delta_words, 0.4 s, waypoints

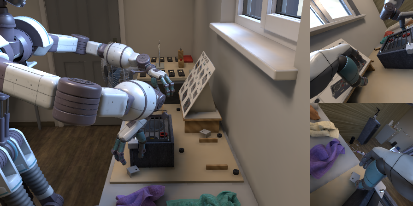R -111 640 1037, 1 100 -1, -88 0 -48, 58, tips 21 18 153, 33 97 154, 9 97 155. L 42 555 1541, 31 88 -35, -57 47 67, 58, tips 22 -18 153, 34 -97 155, 9 -97 155. Base. Camera 1588, -1 37 93, 100 3 0

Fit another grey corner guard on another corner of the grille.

R right 2 down 54 away 1 cw 1 open 1t500499500i500500500m500500500 L open 1t500500500i500500500 B500500500
